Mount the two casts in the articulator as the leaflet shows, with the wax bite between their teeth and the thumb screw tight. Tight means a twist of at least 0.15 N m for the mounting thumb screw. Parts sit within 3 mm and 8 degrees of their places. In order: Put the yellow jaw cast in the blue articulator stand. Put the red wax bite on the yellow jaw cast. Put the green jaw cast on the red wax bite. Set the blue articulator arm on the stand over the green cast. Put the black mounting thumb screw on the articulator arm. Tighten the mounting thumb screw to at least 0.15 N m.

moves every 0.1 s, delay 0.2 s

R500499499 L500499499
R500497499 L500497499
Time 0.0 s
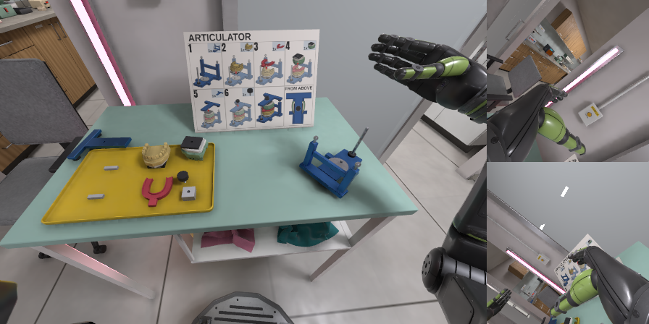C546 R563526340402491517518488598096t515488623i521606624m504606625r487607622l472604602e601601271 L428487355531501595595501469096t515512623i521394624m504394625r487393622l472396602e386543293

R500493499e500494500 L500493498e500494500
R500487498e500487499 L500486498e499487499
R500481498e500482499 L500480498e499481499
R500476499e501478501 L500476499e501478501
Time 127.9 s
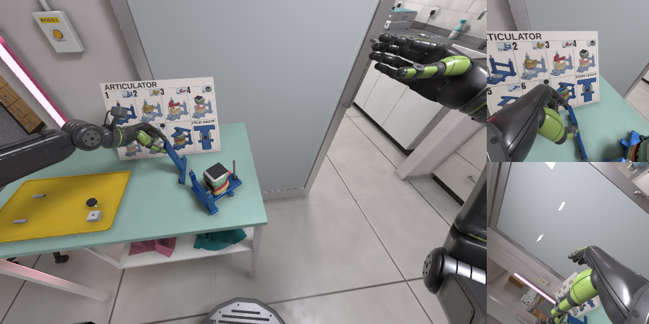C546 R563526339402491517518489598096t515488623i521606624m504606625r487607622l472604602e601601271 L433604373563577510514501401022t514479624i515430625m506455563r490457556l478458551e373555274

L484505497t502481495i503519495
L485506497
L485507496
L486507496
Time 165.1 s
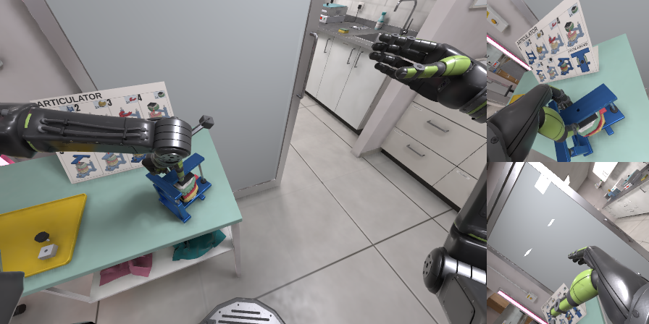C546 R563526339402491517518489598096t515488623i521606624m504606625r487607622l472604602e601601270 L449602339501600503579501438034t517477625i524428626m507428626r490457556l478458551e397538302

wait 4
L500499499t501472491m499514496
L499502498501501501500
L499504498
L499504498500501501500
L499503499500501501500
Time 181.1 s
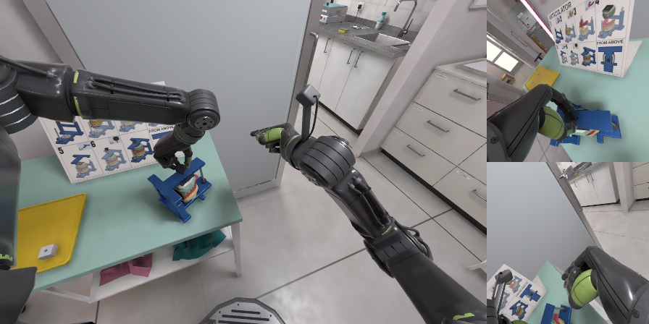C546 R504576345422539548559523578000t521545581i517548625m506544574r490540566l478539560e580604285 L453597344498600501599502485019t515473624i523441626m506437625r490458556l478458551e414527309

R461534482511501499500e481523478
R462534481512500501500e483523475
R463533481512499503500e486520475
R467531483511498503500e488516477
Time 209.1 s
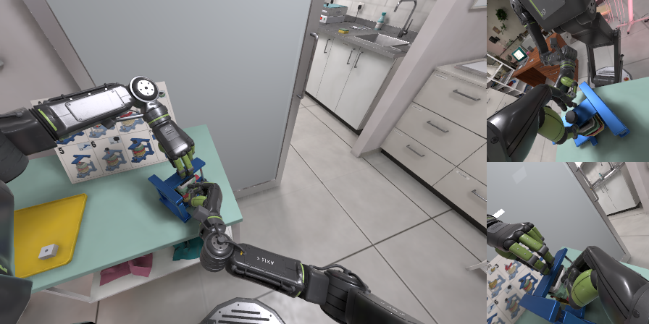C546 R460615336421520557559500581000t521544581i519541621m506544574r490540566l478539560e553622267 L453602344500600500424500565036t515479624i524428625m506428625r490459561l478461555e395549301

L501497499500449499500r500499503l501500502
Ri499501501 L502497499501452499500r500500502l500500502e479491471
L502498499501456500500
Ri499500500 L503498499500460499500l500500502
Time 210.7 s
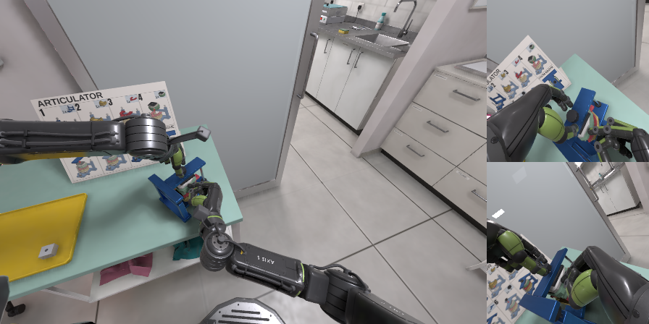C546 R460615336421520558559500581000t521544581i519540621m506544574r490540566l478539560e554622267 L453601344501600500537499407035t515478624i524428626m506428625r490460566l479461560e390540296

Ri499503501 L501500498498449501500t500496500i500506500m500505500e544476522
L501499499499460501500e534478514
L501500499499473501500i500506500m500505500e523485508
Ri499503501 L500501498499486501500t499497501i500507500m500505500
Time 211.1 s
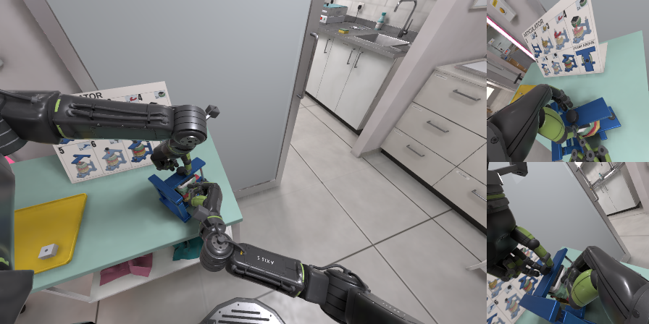C546 R460615336421520558559500581000t521544581i519540621m506544574r490540566l478539560e553622267 L453601344501600500592499460033t516477624i524429626m506429625r490460566l479461560e407534307

Lt499497501i500506500m500505500
L501500499t500501500i500501499m500505500
Ri499502501 Lt500497499i499502499m500501500
Lt501489497i499507498m500503498r500500499l500500499
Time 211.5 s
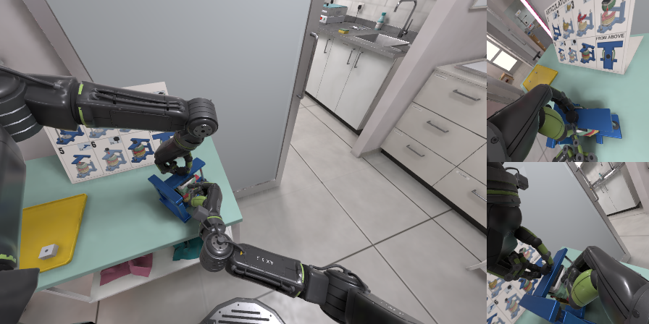C546 R460615336421520558559500581000t521544581i519541621m506544574r490540566l478539560e553622267 L453602344500600500599500484023t515474625i524436626m506436626r490460566l479461560e413531309

Ri500501501 Lt501482496i498511498m499506497r500500497l501500497
Ri499500500 L501500499500501500500t501483496i498511497m499507497
R501501500 L501501498500509499500r500500497l501500497
L501502498501519499500t502482495i498512496m500508497r500500497l500500498
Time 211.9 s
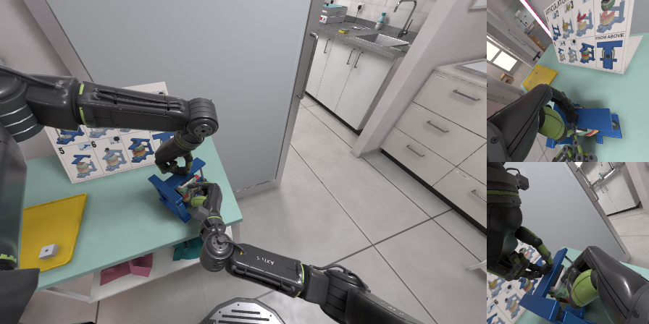C546 R460615336421520558559500581000t521544581i519541621m506544574r490540566l478539560e553622267 L453602344500600500599500484021t515473624i524437626m506437625r490460565l479461559e413531310

R501500500i500501501 L501502499501534499500t502480494i498512496m500508497r500500497l500500498e483494489
L501502499500547500500t502478493i498513496m500509496r500500497l500500498
L501501498500553500500r500500497l500499498
R501501501 L502501498501554500500l500499498e460504472
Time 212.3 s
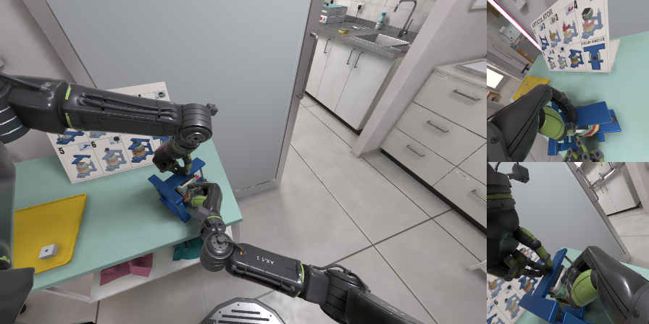C546 R460615336421520558559500581000t521544581i519540621m506544574r490540566l478539560e553622267 L453602344501600500590500457020t515473624i524438626m506437625r490460561l479461555e408529307

Ri499502500 L502501498501554499500r500499498l500499498
R502500500i499502501 L502501498501554499500e460509464
Ri499504501 L502501498501551500500
L502500498501548500500r499499499l500499499
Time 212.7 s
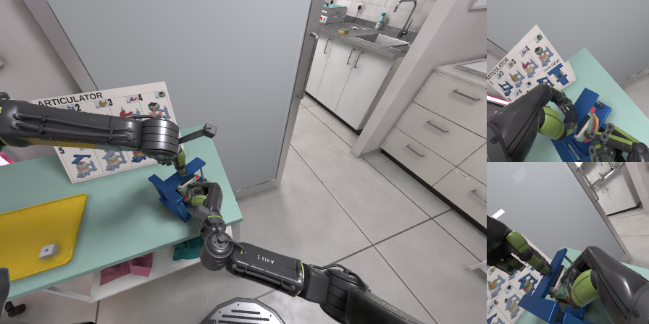C546 R460615337421520558559500581000t521544580i519539621m506544574r490540566l478539560e554622268 L453602345500600500534500406020t515472624i525438626m506437625r490460558l479460553e392530296

Ri499504502 L501501498501544499500
L501501498501538499500
Ri499503502 L501500498501534500500i497513495r500499499
L501500499501532500500
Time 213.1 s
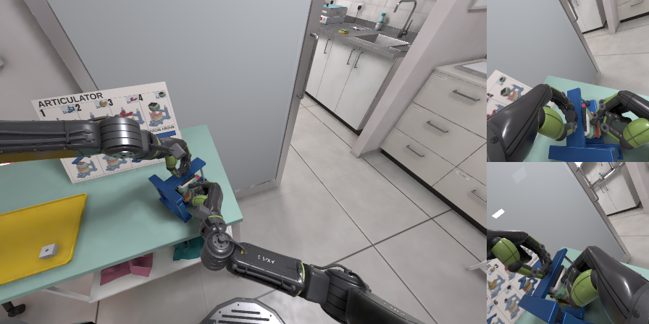C546 R460615337421520557559500581000t521544581i519540620m506544574r490540566l478539560e554622268 L453603345500600500464500407019t515472624i525438626m506437625r490458557l478459551e381534284

Ri499504501 L500501500501532499500e496514498
L499500500501532500500e496523501
Ri499505502 L499500500501534500500e499528506
Ri499504502 L500501500500539500500e504529512
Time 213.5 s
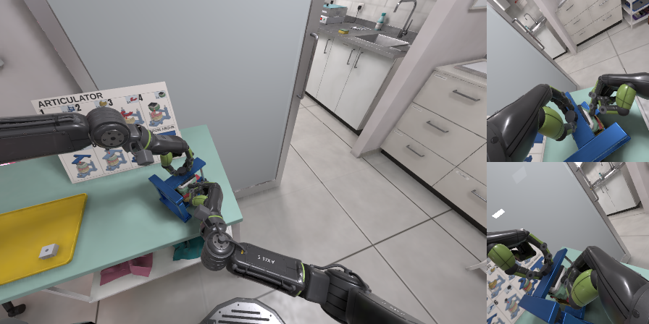C546 R460615337421520557559500581000t521544581i519540621m506544574r490540566l478539560e554622268 L454603344500600500424500435020t515472624i524438626m506437625r490458556l478458551e379537282

Ri499503502 L500501499500544500500
Ri499502501 L500501499500549500500
Ri499502501 L500501499500552500500
L500502499500554500500
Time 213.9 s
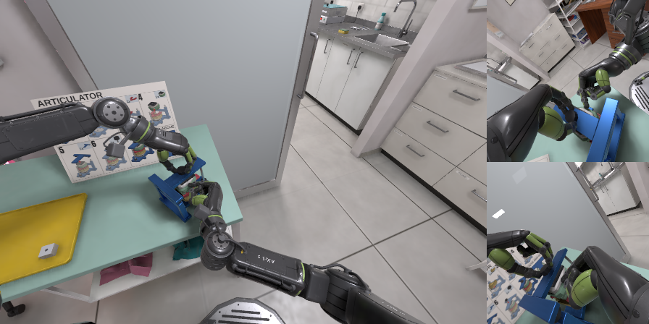C546 R460615337421520558559500581000t521544581i519541621m506544574r490540566l478539560e554622268 L454602344500600500401500487020t515472624i524437626m506437625r490458556l478458551e381547287

L500502499500552500500
L500502499500542500500
L500501499500529501500t501483495i498511497m500508497r500499500e522498517
L500500498500515501500t500493499i499504499m500503499
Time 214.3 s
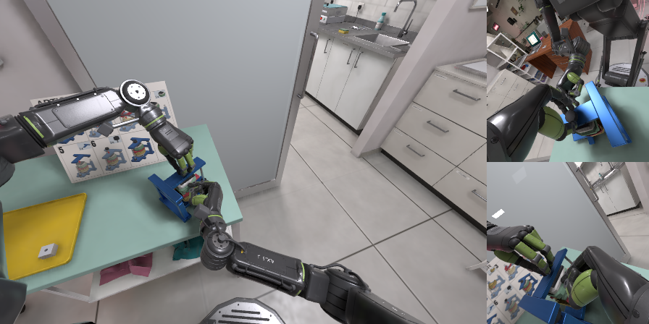C546 R460615337421520558559500581000t521544581i519540621m506544574r490540566l478539560e554622268 L454602344501600500420500560020t515472624i524437626m506437625r490458556l478458551e394550301

L500498499500505501500t500501500i500499500m500499500r500501500
L500498499t500503500i500497500m500497500r500501500
L500497499500499500500t500504500i500495500m500495500
L500497499500492500500t500507500i500491500m500492500r500502502l500501503
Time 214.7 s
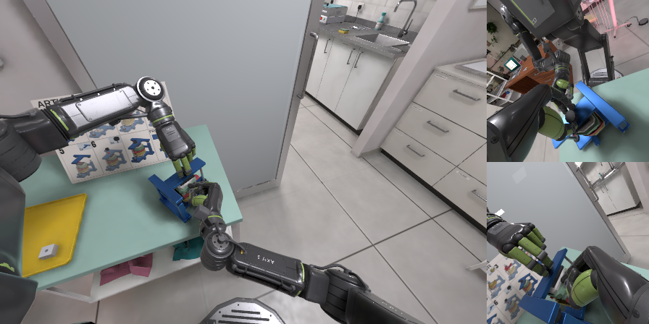C546 R460615336421520558559500581000t521544581i519540621m506544574r490540566l478539560e554622267 L453602344501600500439500579022t515473625i524436626m506436625r490457556l478458551e399550305

L501497499500483500500t500504500i500494500r500501506
L501497499500468500500t500501500m500497500r500500505l501503504
L500498499500454500500r500500503l501501504e468497471
L499498499500448500500r500500502l500500503
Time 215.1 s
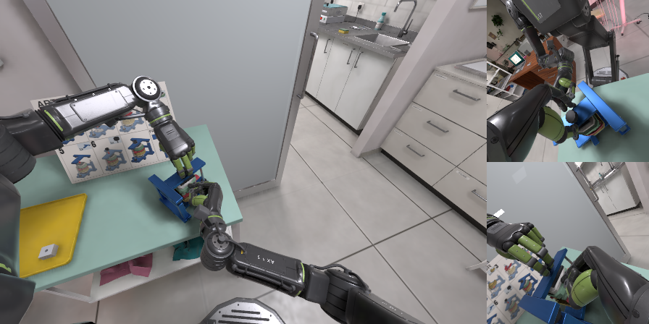C546 R460615336421520558559500581000t521544581i519540621m506544574r490540566l478539560e554622267 L453602344500600500430500571036t515479624i524428626m506428625r490460559l478459553e396550303

L500498499500447500500r500500502l500500503
L501498499500450499500r500500502e475493468
L502498499500454499500r500500502
L502498499500458499500m501500500r500500502l500500501e487488479
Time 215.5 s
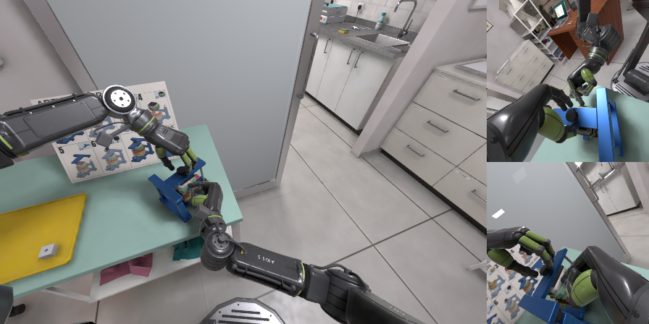C546 R460615336421520558559500581000t521544581i519541621m506544574r490540566l478539560e554622267 L453601344499600500400499506035t515478624i524428626m506428625r490459563l478461558e383549290

L502498499500461499500
L502498498500463500500
L502499498500464500500
L502499499500463500500e502493502
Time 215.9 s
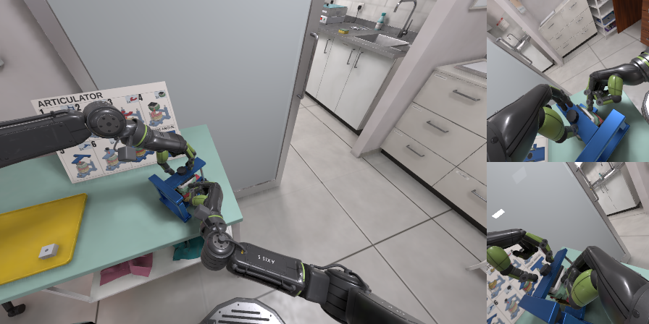C546 R460615337421520558559500581000t521544581i519540621m506544574r490540566l478539560e554622267 L453601344500600500417500445035t515478624i524428626m506428625r490459565l478461559e377544281

L501499499499463500500
L501499499499461500500
L502499500500457500500
L502499500500453500500e525491531
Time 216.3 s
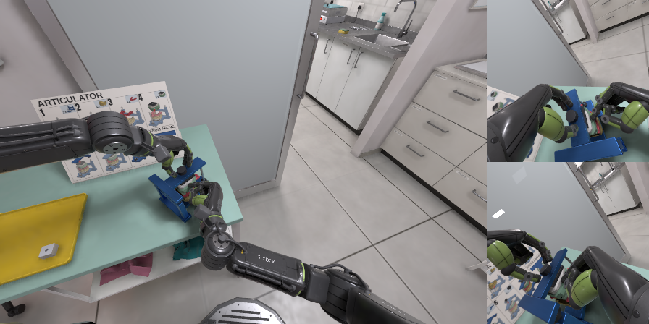C546 R460615337421520558559500581000t521544581i519540621m506544574r490540566l478539560e554622268 L453601344500600500458500409035t515478624i524428626m507428625r490459565l478461559e378542282

L501499500499449501500
L501499500499447501500e540491539
L501500499499447501500
L500500499498447501500e540498531
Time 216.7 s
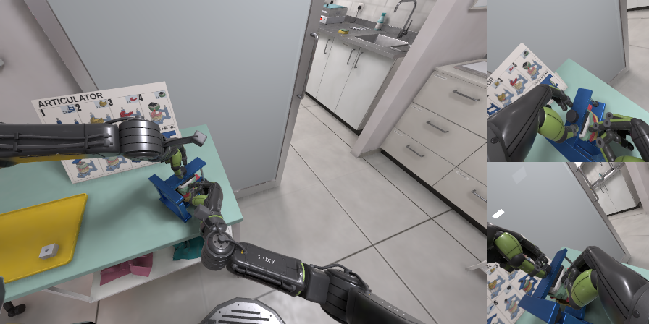C546 R460615337421520558559500581000t521544581i519540621m506544574r490540566l478539560e554622268 L453601344501600500526500403035t515478624i524428626m507428625r490459565l478461559e388539294

L501501498498446500500e542489526
L502500498498452501500t500495500i500507499m500505500e540478519
L501500499499464501500e531479511
L501500499499478501500t500495500i500506500m500505500
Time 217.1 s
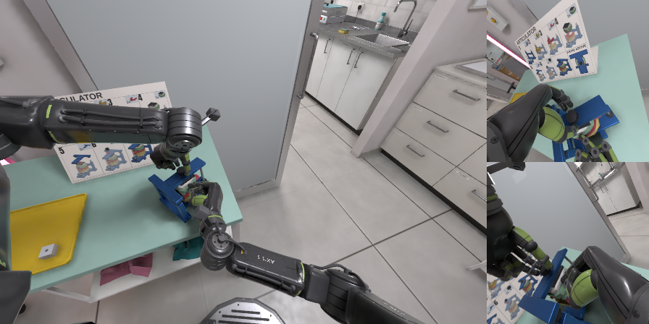C546 R460615337421520558559500581000t521544581i519540621m506544574r490540566l478539560e554622267 L453602344501600501587499450035t515478624i524428626m507428625r490459565l478461559e404536307

L500501498499491500500t500495500i500504500m500505500
Lt500495500i499500500m500505500
L501500499500500500500t500499500i499501500m499500500
Lt501492498i499505499m499502499
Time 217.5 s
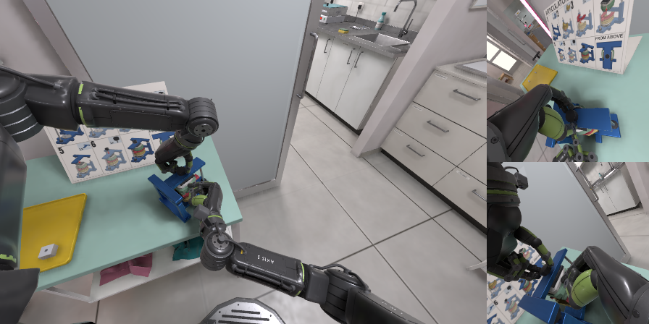C546 R460615336421520558559500581000t521544581i519540621m506544574r490540566l478539560e553622267 L453602344500600500599500484024t515473625i524435626m507434625r490459565l478461559e413531310

L501500499t501484495i499509498m499506497r500500497l501500497
Lt502481494i499511497m500509497
Li498511497m500509497r500500497
L501500499500501500500t502481494i498511497r500500497l501499498
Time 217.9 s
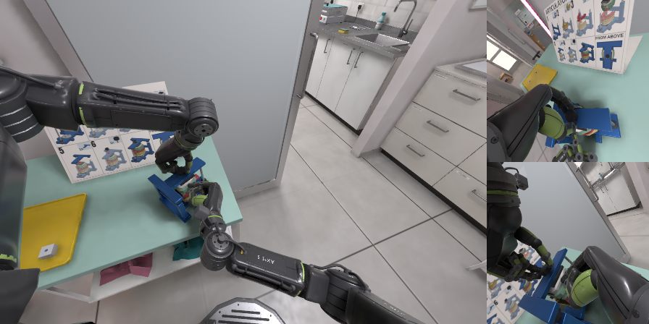C546 R460615337421520558559500581000t521544581i519540621m506544574r490540566l478539560e554622267 L453602344500600500599500484021t515471624i524435626m506435625r490459565l478461559e413531310

L501501499500508500500l501499498
R501501500 L501502498500518500500t502479493i498512496m500509496r500500497l500499498
L500502498500533500500r500500497l500500498e484494490
R501501501 L500502499500546499500t501479493l500500498
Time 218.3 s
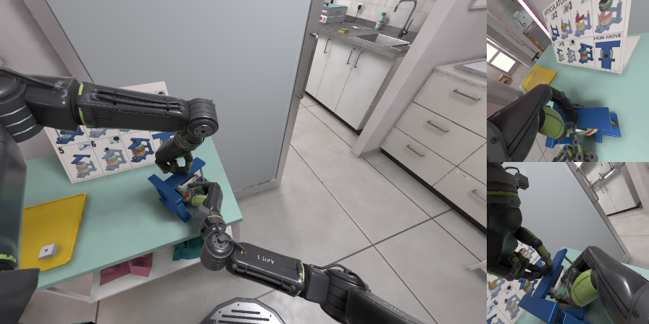C546 R460615337421520558559500581000t521544581i519540621m506544574r490540566l478539560e554622267 L453602344500600500598500480020t515471624i524436626m506436625r490459561l479460555e412531309

L501501498500552499500m500509497r499499498l500499498
L501501498500554499500e461502472
L501501498501554500500
L501501498501554499500r500499499l500499499
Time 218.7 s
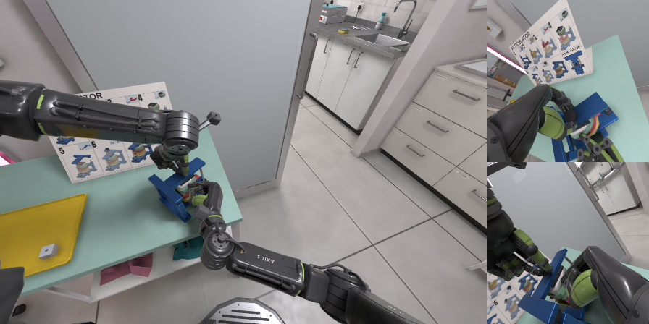C546 R460615337421520558559500581000t521544581i519540621m506544574r490540566l478539560e553622268 L453603344500600500569500428020t515471624i524436625m506436625r490459558l479460553e401530303

Ri499504502 L501501498501551499500e465511465
L501501498501549499500
L501501498501544499500
L501501498501538499500
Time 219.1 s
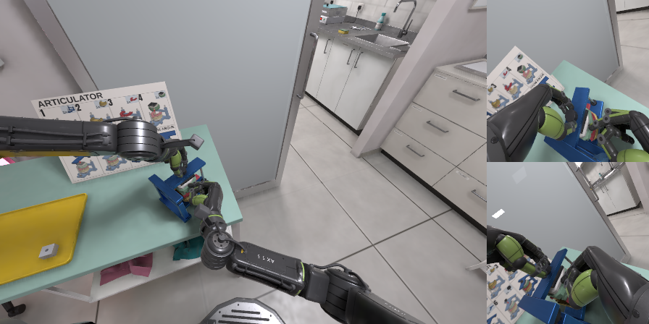C546 R460615337421520558559500581000t521544581i519539621m506544574r490540566l478539560e554622268 L453603345500600499498499400020t515471624i524436625m506436625r490458557l478458551e385533289

Ri499505502 L501501499501534500500
L500500499501533500500
Ri499506502 L500500500500533500500e496515499
L500501500500532500500e497524503
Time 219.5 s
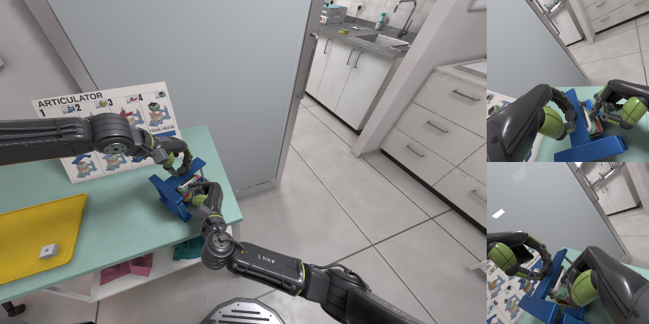C546 R460615337421520557559500581000t521544581i519539621m506544574r490540566l478539560e554622268 L453603344499600500443499418020t514471624i524436625m506436625r490458556l478458551e379535282

L499501500501533499500e500525506
L499501500501538499500e504527511
Ri499504502 L499501500500543500500
L499502500500548500500
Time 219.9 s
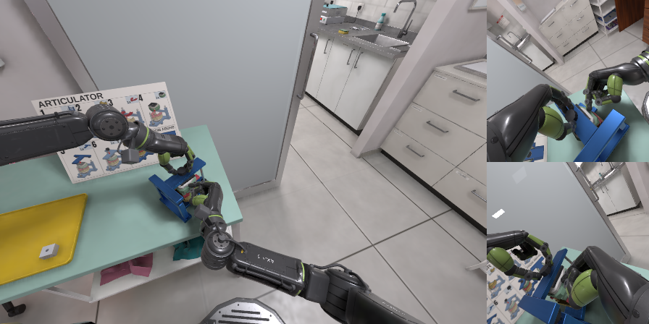C546 R460615337421520557559500581000t521544581i519541621m506544574r490540566l478539560e554622268 L453603344500600500411500455020t515471624i524436625m506436625r490458556l478458551e378543283

Ri499503502 L500502500500552500500
Ri499502501 L500502500500553501500
Ri499502501 L501502500500553501500
Ri499502501 L500502499500542500500
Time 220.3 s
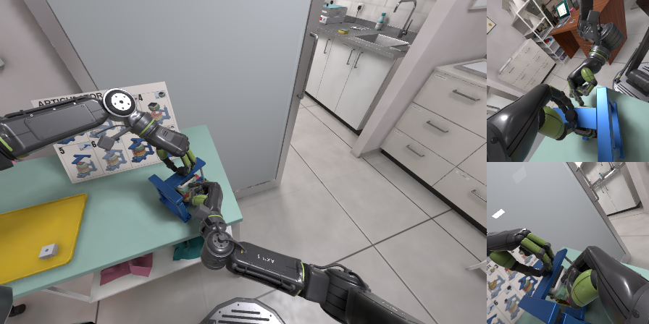C546 R460615337421520558559500581000t521544581i519541621m506544574r490540566l478539560e554622268 L453603345501600500403500523020t515470624i524435625m506435625r490458556l478458551e386550293

L500502499500529500500t501483495i498511497m500508497r500499499
Ri499502501 L500500499500517501500t500493498i499505499m500504499
L500498499t500501500i500499500m500499500r500501500
Re500500501 Lt500502500i500497500m500497500r500501501e503495502
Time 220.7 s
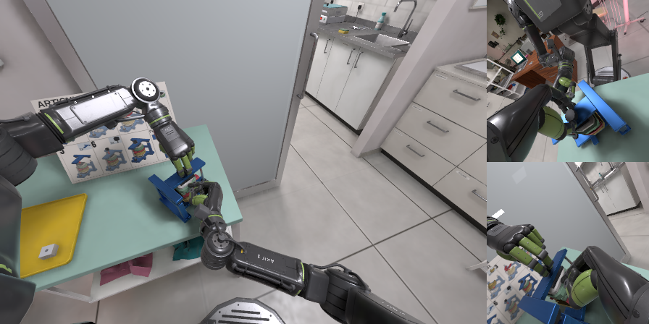C546 R460615337421520558559500581000t521544581i519540621m506544574r490540566l478539560e554622267 L453603344502600500434501576020t515470624i524435625m506436625r490458556l478458551e398552304

L500497499500499501500t500504500i500495500m500495500
Ri499503501 L500497499500493501500t500506500i500494500m500494500r500501502l501502502
L501496499500484500500m500495500r500501506l500501503
L501497499500469500500i500498500m500498500l500502505
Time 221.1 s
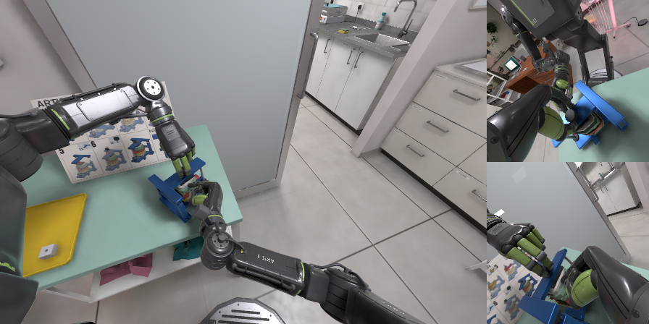C546 R460615337421520558559500581000t521544581i519539621m506544574r490540566l478539560e554622267 L453602344500600500439500579026t515473624i524432626m506432625r490458557l478458551e399550305

L500498499500455500500l500501504e469499473
L500498499500449500500r500500502l500500503
Ri499502501 L501498498500447500500r500500502l500500502
L502498498500450500500r500500502e474492467
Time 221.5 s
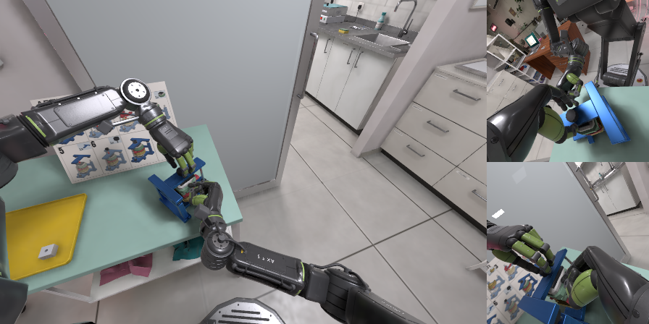C546 R460615337421520558559500581000t521544581i519540620m506544574r490540566l478539560e554622267 L453602344500600500411500546035t515478624i524428626m506428625r490459562l478460556e390550298

Ri500501501 L502498499501454499500r500500502l501500501
L502498499501457499500l501500501e486489478
R501500500i499500500 L502498499500460499500r500500501
L502498498500463500500l500501501
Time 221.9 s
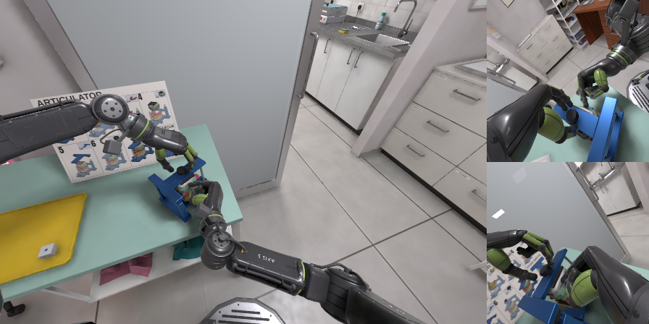C546 R461614337421520558559500581000t521544581i519540621m506544574r490540566l478539560e554622268 L453601344500600500404499473035t515478624i524428626m506428625r490459565l478460558e379547285

Ri500501500 L502499498499464500500
L502499498499464500500e501491501
L502499499500463500500
L501498499500460500500
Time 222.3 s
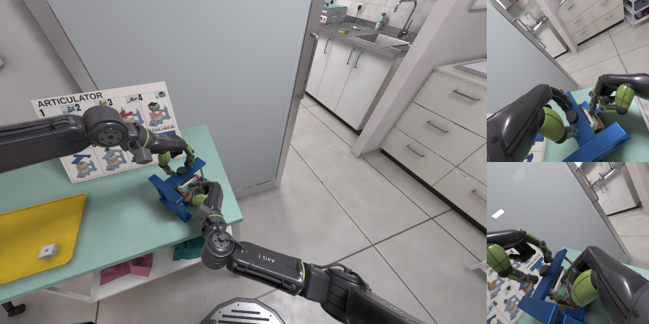C546 R461615337421520558559500581000t521544581i519539620m506544574r490540566l478539560e554622268 L453602344500600499434499425035t515478624i524428626m506428625r490459566l479461559e377544280

L501499499499456500500
Ri500500501 L501500500499452501500e526490532
L501500501499448501500
Ri499500500 L501499500499447501500
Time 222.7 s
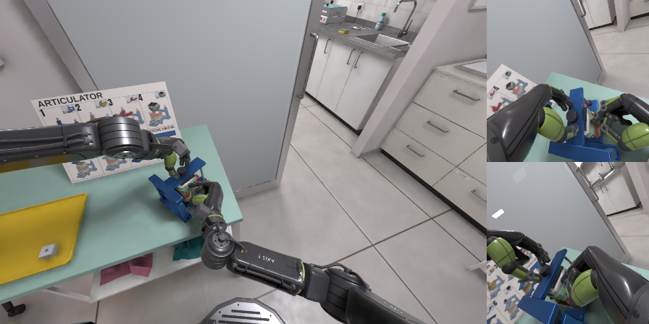C546 R461615337421521558559500581000t521544581i519540620m506544574r490540566l478539560e554622268 L453602344501600499488499401035t515478624i524428626m506428625r490459566l479461559e381542286

Ri500499499 L501500499499446501500e540496536
Ri500500499 L501500499499446502500
Ri499502501 L501500499498446502500e543489527
L502500498498452501500t500495500i500506500m500505500e538478518
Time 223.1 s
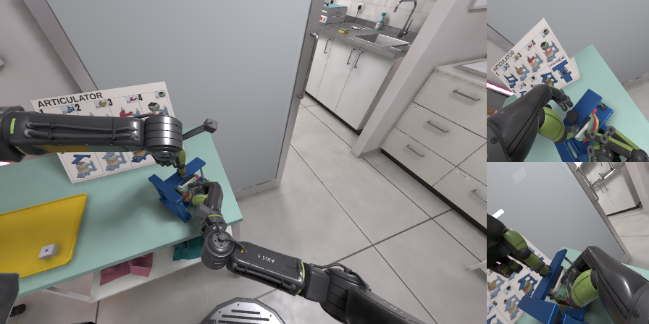C546 R460615337421520558559500581000t521544580i519539620m506544574r490540566l478539560e554622268 L453602344501600500561499421035t515478624i524428626m506428625r490459566l479461559e396538301

L501499498499465501500e529478510
L500500498499479501500i500506500m500505500
Ri499502501 L500501499499490500500t500496500i500506500m500505500
Ri499502501 L501501499t500499500i500506500m500505500
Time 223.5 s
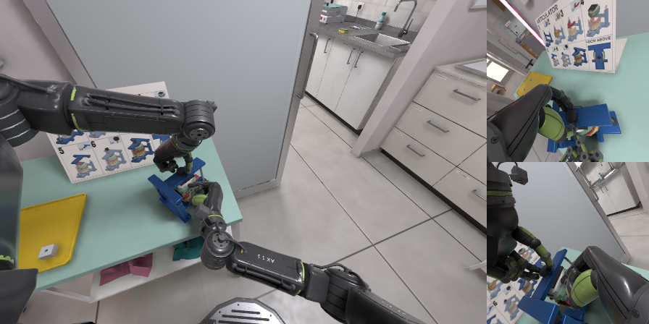C546 R460615337421520558559500581000t521544581i519539620m506544574r490540566l478539560e553622267 L453602344500600500597500476028t515475624i524432626m506432625r490459566l479461559e411532309

Ri499503501 L501500499500500500500t501501500i500501500m500505500
Lt501496499i499503499m500502499
Lt502487497i498507498m500504498r500500498l500499498
Lt502479494i498511496m500507496r500500497l501500497
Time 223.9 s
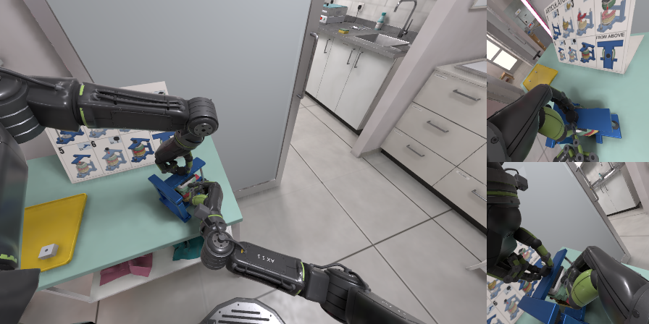C546 R460615337421520558559500581000t521544581i519539621m506544574r490540566l478539560e554622268 L453602344500600500599500485023t514474624i524436626m506436626r490459566l479461559e413532310

L502500499500504500500t502478493i498512496m499509496l501499497
L501501499500513500500i498512496m499509496r500500497l501499497
R501500500 L501502499501525500500r500500497e488495493
Ri499502501 L501502499501540499500t502480494i498513496l500500498
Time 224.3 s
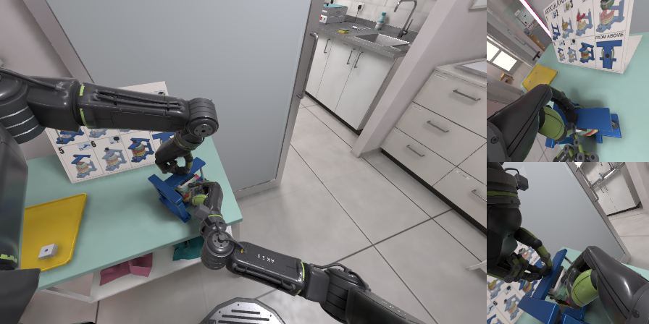C546 R460615337421520558559500581000t521544581i519540621m506544574r490540566l478539560e554622268 L453602344500600500598500483020t515472624i524437626m506437625r490459563l479461557e412532310

R501501501 L501501499500550499500r500500497l500500498e469496480
R501501501 L501501499500554500500
Ri499502501 L502501499501554500500r500499497l500499498e459504470
L502501499501554499500
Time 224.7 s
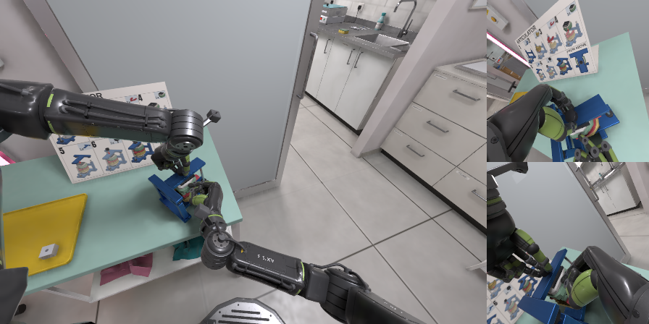C546 R460615337421520558559500581000t521544581i519539620m506544574r490540566l478539560e554622268 L453603345500600500576500435020t515472624i524437626m505437625r490460560l479460554e403530304

L502501499501553499500e463511465
L502500499501549500500r499499499l500499499
L502500499501547500500
L502501499501541499500
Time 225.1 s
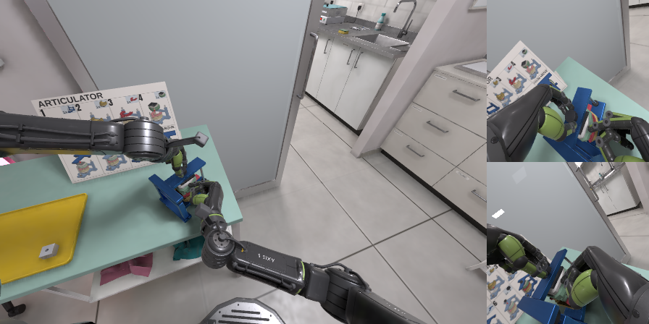C546 R461615338421520558559500581000t521544581i519539620m506544574r490540566l478539560e554622268 L453603345500600499507500400020t514472624i524437626m505437625r490459557l479459552e387532291

L502500499501536499500e491502487
L502500499500533499500
L501500500501533499500r500499499e496511497
Ri499504502 L500501501501532499500e495523500
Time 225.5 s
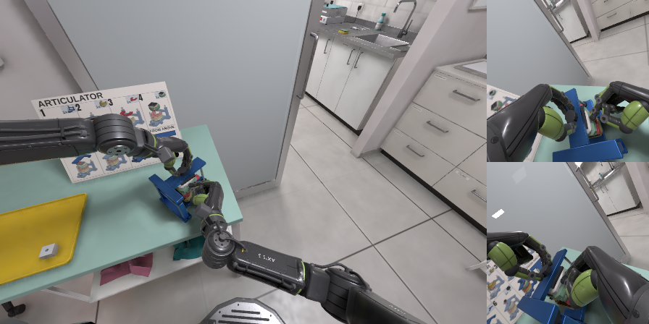C546 R461615338421520558559500581000t521544581i519538620m506544574r490540566l478539560e555622268 L454603345499600500448499415020t514472624i524437626m505437625r490458557l478458551e380535283

L500501501501532500500
L501500500501536500500e503525510
L501501500500541500500
L500501500500546500500
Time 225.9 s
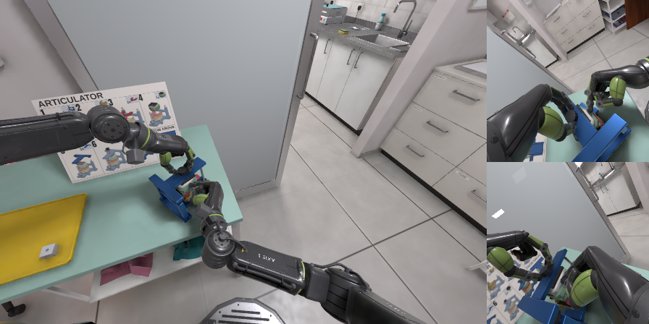C546 R461615338421520558559500581000t521544581i519539620m506544574r490540566l478539560e554622268 L454603345499600500414499449020t515472624i524437626m505438624r490457556l478458551e379541283

L501501500500550500500
L501502499500553499500t500479493m500508497
Ri499504502 L501502499500554499500
L501502499500549500500e535503532
